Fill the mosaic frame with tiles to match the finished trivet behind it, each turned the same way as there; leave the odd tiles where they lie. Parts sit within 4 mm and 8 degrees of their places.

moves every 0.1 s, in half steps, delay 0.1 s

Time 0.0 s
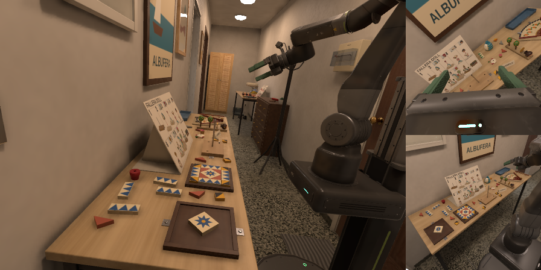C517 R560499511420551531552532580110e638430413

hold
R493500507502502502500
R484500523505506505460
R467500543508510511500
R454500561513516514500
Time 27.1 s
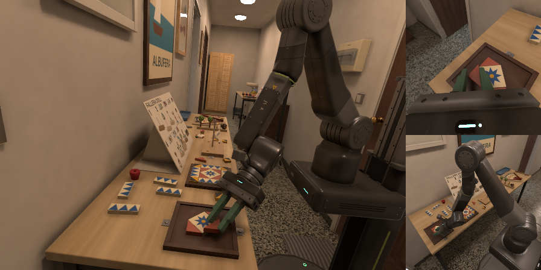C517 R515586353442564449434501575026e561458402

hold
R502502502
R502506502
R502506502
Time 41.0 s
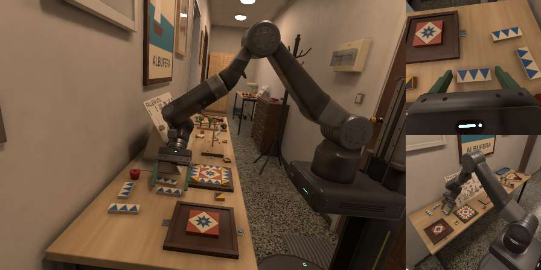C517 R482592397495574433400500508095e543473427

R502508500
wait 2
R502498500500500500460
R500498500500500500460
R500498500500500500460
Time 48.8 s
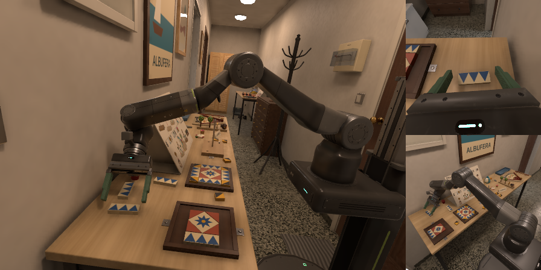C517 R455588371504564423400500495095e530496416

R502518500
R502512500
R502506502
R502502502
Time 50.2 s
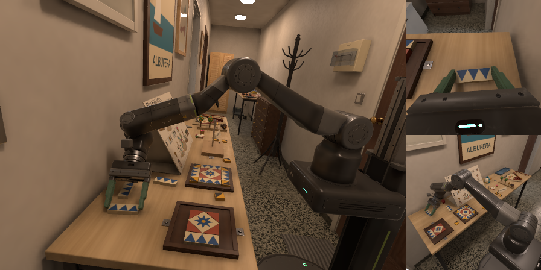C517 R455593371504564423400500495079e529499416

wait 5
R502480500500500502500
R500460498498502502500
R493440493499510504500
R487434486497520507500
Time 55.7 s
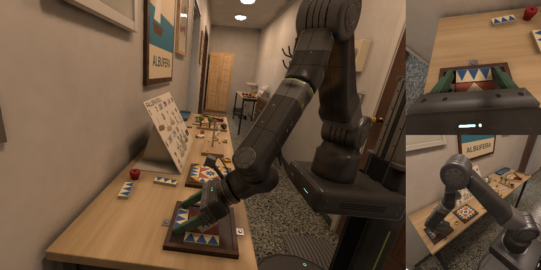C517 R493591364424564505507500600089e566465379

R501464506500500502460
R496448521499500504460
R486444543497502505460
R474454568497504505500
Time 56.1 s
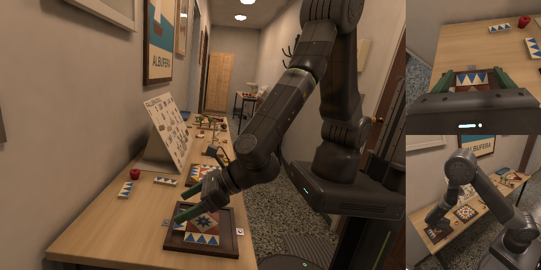C517 R493583366422563505507501600089e569460383

R467470587498504502464
R465484596500506502500
R465492598500506502500
R465498598500506500500
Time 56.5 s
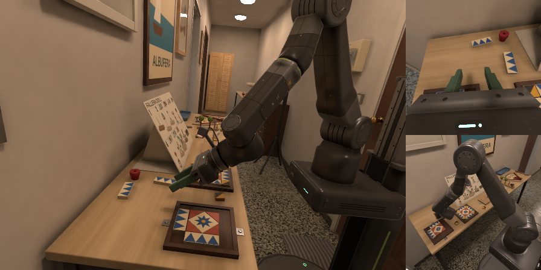C517 R486578385422562508511502599049e568455394

R465500596500506500500
R468506591502506500500
R470514583502506500500
R477524563502506498500
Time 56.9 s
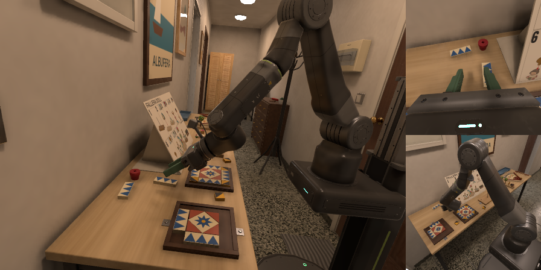C517 R478579405422562511515501599045e562456405

R484532546501504496500
R493532526
R498524511502500498500
R502514502
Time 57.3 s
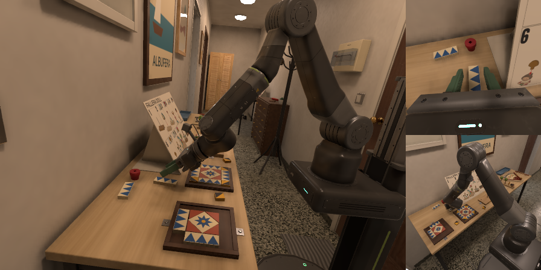C517 R475586414424564513517501599045e556460409

hold
hold
hold
R502508500
R502518498
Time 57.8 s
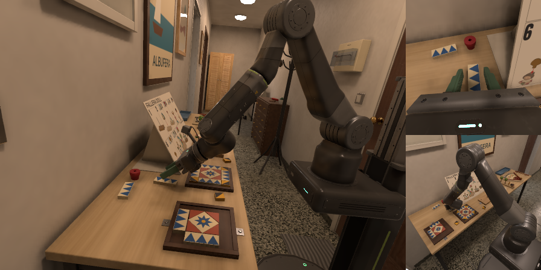C517 R475587414425564513517500599045e555461409

R502522500
R502518502
R502512502
R502508500
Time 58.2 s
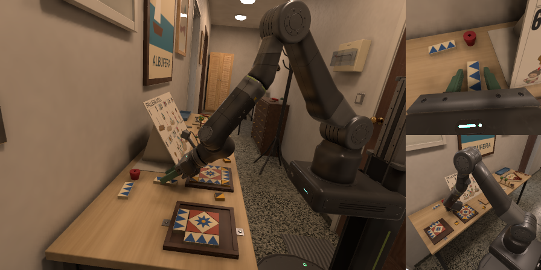C517 R475591414425564513517500599045e552465407

hold
hold
R502498502500502502460
R502498502500502500460
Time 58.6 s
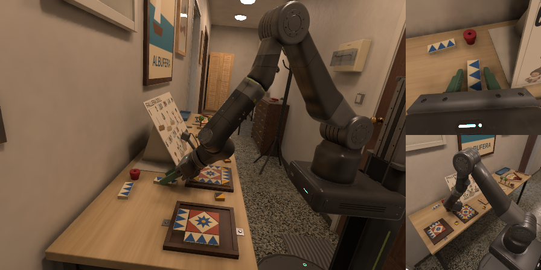C517 R475592413425564513517500598045e551466406

R502498502500500500460
hold
R502500502500500500471
R502500500
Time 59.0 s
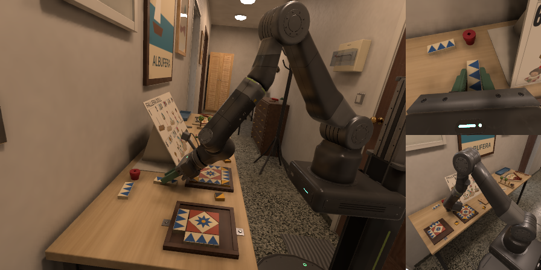C517 R475592414424564514518500598029e551466406

hold
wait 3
R502484502498500500500
R504464499498500502500
R513442492499500506500
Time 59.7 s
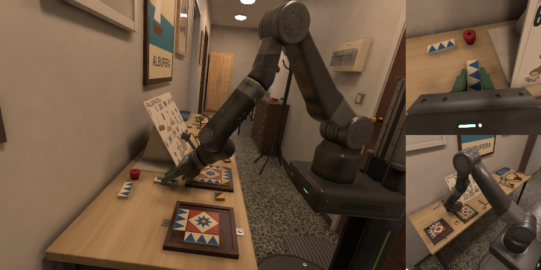C517 R475590413424564514518500598029e554463407

R524432477497498507500
R543438458497498507500
R559454443497496505500
R569472431498496502500
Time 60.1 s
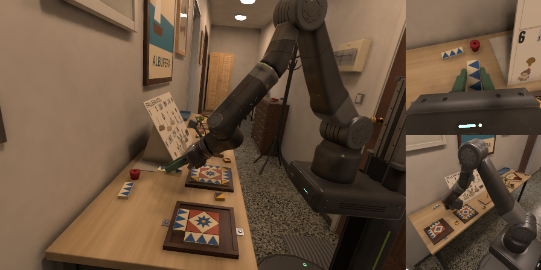C517 R480579408422561512517502599029e562455406

R570486428498494500500
R572498428500492498500
R572504428500492498500
R569514432502492498500
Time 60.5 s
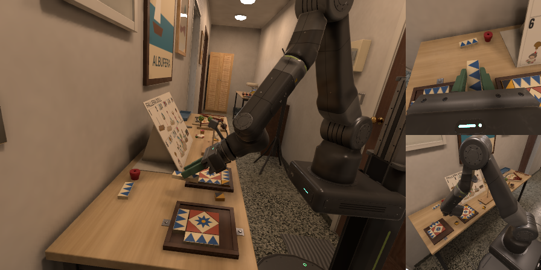C517 R495575393421561508513503599029e572450398

R560522440504494497500
R545532455503494495500
R529540470503496493500
R514538487503498495500
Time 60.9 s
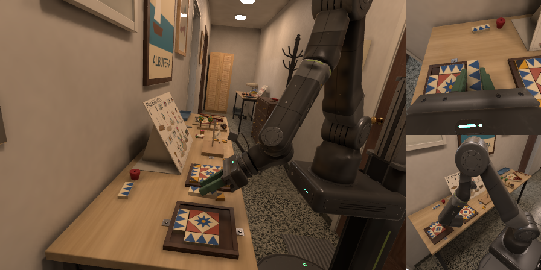C517 R507580379422562506508501600029e576452388

R506528497
R502514502
hold
hold
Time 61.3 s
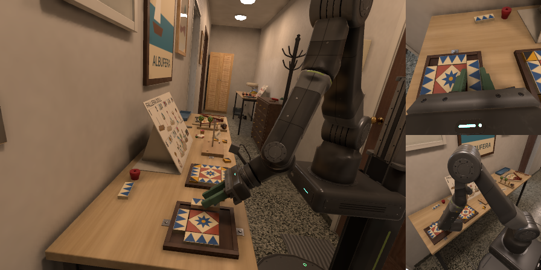C517 R509586377423564506507499600029e573457383

hold
hold
hold
R501498504
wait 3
R500502502
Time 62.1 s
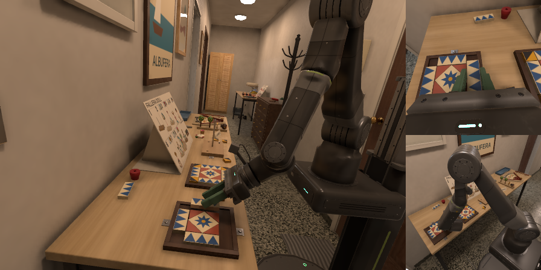C517 R509586377423564506507499600029e573457383

R500506502
R500508500
R502508498
R502508500
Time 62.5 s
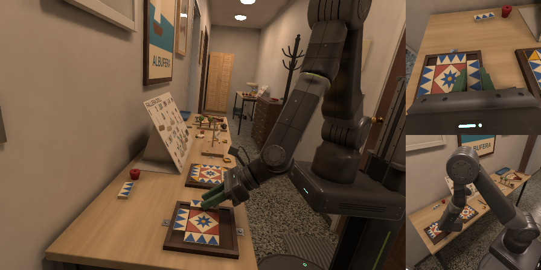C517 R508588377423564506507499600029e572458382

R502506502500500500510
hold
hold
hold
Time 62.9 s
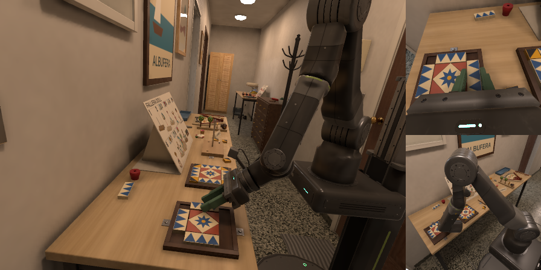C517 R508589377423564506507499600031e571459381

hold
hold
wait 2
R500482502498500500500
R494464503496500503540
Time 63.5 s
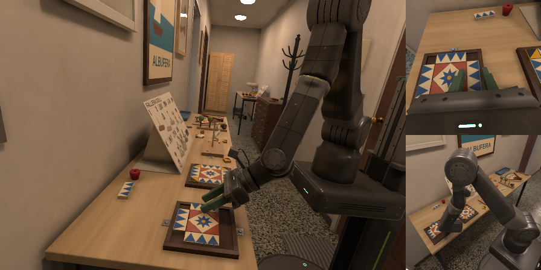C517 R509589377423564506507499600039e571459381

R477448510495500507540
R456446516494498509540
R429456523494498509540
R412470528496496509540
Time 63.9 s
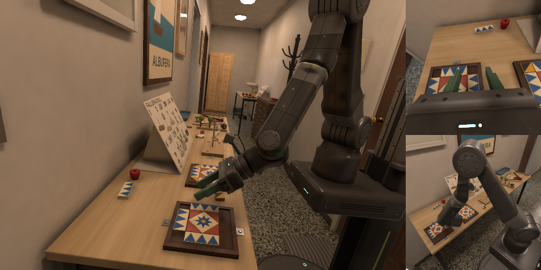C517 R501579379420560503506504600064e574453388

R402484530497496507520
R401492528497496507500
R401496528499494508500
R404498530501492508500
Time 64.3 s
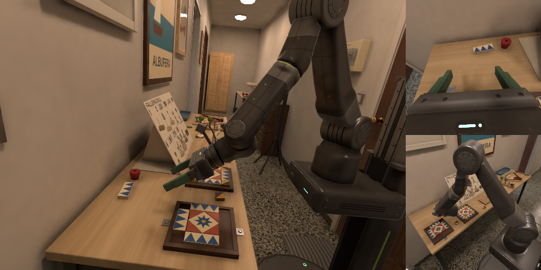C517 R480576386417556499503506600095e567456395

R402500530503492508500
R403502528503492508500
R411512526503492506500
R421522523505494503500
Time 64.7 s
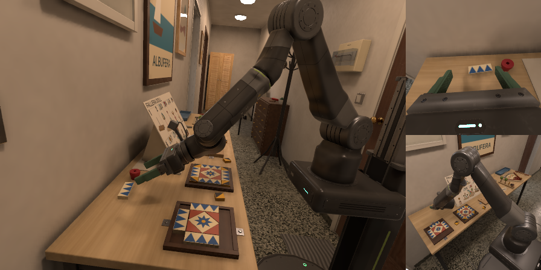C517 R459577392415552495497503600095e556463400

R440532517504496501500
R461540511504496499500
R483536505
R496528503
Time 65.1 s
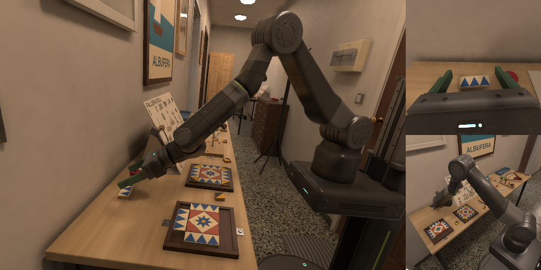C517 R447585396415553494493500600095e547472402

R502514500500500500500
hold
hold
hold
R502508502
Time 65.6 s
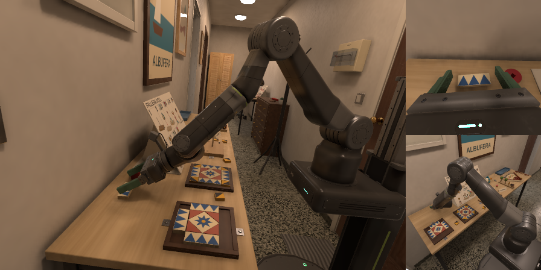C517 R446587396415553494493500600095e545476402

R502518500
R502522500
R502518500
R502512502
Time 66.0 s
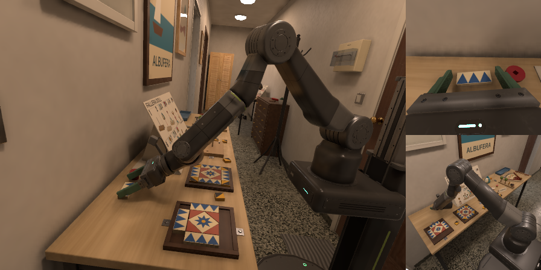C517 R446592395415553494493500600095e543479401

R502506502
hold
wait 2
R502498500500500500460
R500498500500500500460
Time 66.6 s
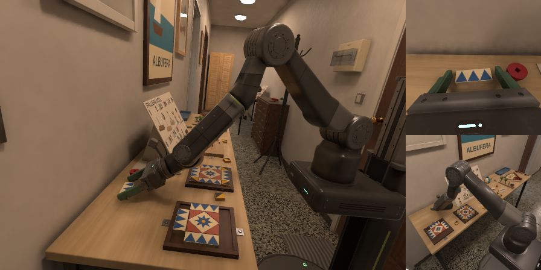C517 R447593396415553494493500600095e542480400

R500498502500500500460
hold
R502498502500500500460
R502498502500500500490
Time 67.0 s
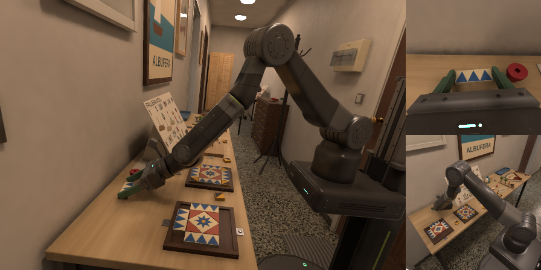C517 R446593396415553494493500600079e542480400

R502498502500500500490
R502498502500500500490
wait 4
R502480500
R504458499498500502500
R514434497497502505500
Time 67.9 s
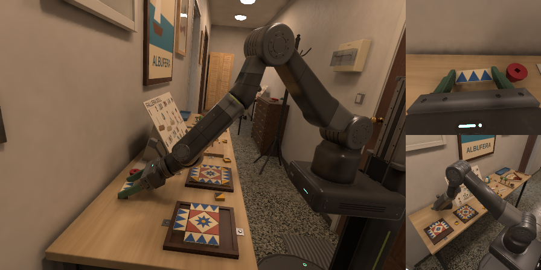C517 R446590395415553494493500600079e544477401

R525422493495502507500
R549422481493504507500
R572436473493506505500
R587458466494508503500
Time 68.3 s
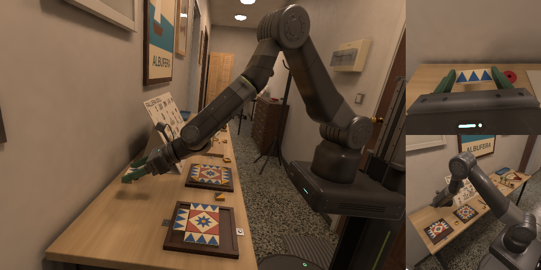C517 R452577393413549494495503600079e552467401

R595478462494508499500
R600492459494508499500
R602498459496508499500
R602500457498506498500
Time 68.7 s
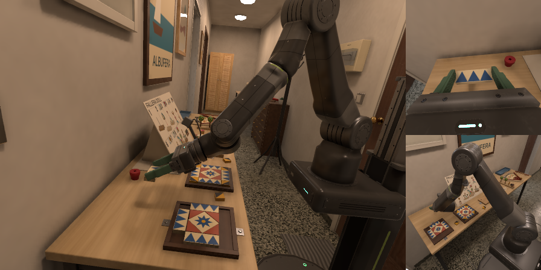C517 R472571385412548497501508600079e564458395

R600500459498506498500
R600500459500506498500
R600500459
R600504459
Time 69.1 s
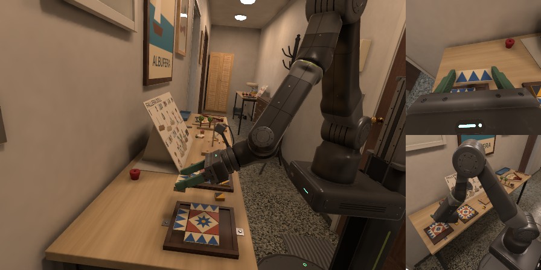C517 R493571375413549500506509599079e575453387

R598512460502502500500
R590526461506502497500
R577542468509500494500
R553554478509498494500
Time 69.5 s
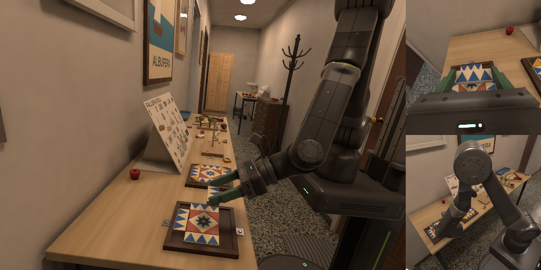C517 R514573366413550503507507600079e584453378

R530556488509498494500
R513548496
R504534499502500498500
R500518502
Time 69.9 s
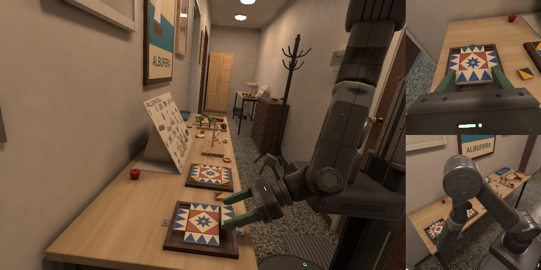C517 R522585362415553505506500600079e584460367

hold
hold
hold
R502502500
R500506500
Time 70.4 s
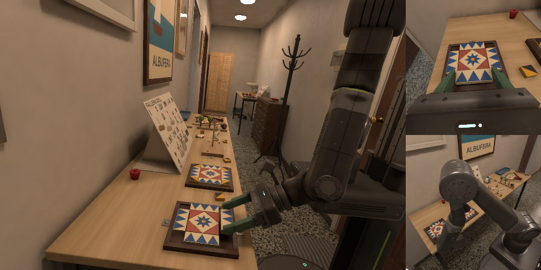C517 R522587362415553505506500600079e582462366

R498508502
R498508502
R500508502
R500510502
